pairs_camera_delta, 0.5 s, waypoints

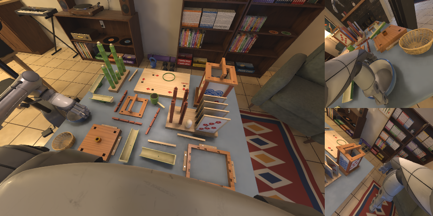R 516 -99 291, 0 57 82, 3 -82 57, 104, tips 9 -10 133, 25 112 135, 6 113 135, -11 113 131. L -517 40 659, 5 58 81, -98 -14 16, 104, tips 9 11 131, 25 -117 131, 6 -115 134, -12 -113 131. Base. Head 12 55. Camera 599, 0 -57 -82

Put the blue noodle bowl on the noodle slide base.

R: position x=+0 y=+0 z=+0 thumb thumb_x=+0 thumb_y=+0 thumb_z=+0 index index_x=+0 index_y=+0 index_z=+0 middle middle_x=+0 middle_y=+0 middle_z=+0 ring ring_x=+0 ring_y=+0 ring_z=+0 | L: position x=+2 y=-23 z=-31 rotation rx=+0.0 ry=-0.1 rz=+0.1 grip=-8 thumb thumb_x=-1 thumb_y=-11 thumb_z=+2 index index_x=+0 index_y=+5 index_z=+2 middle middle_x=+0 middle_y=+8 middle_z=+1 ring ring_x=+1 ring_y=+6 ring_z=+1 | base forward=+0 left=+0 turn_left=+0.0 | head pan=+0.1 tilt=+0.0
